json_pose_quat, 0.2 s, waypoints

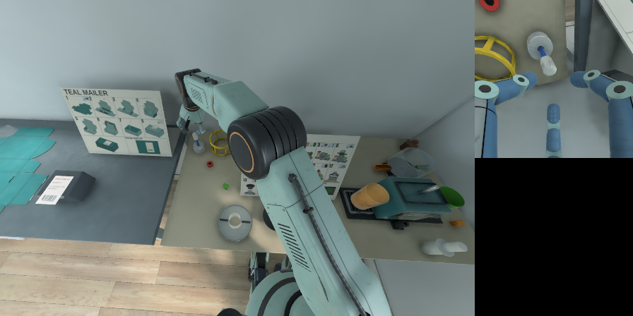R 481 531 936, 14 26 -96, 44 85 30, 46, tips 0 -31 146, 27 15 146, -27 15 146. Base. Camera 42 225 1462, 52 12 -85, 23 -97 0
{"arm": {"position": [0.481, 0.531, 0.936], "rotation": [0.035, 0.232, 0.961, 0.146], "gripper": 0.046, "thumb": [0.000, -0.031, 0.146], "index": [0.027, 0.015, 0.146], "middle": [-0.027, 0.015, 0.146]}, "base": [0.000, 0.000, 0.000]}

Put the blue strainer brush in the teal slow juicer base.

{"arm": {"position": [0.481, 0.531, 0.935], "rotation": [0.035, 0.232, 0.961, 0.147], "thumb": [0.000, -0.031, 0.147]}}
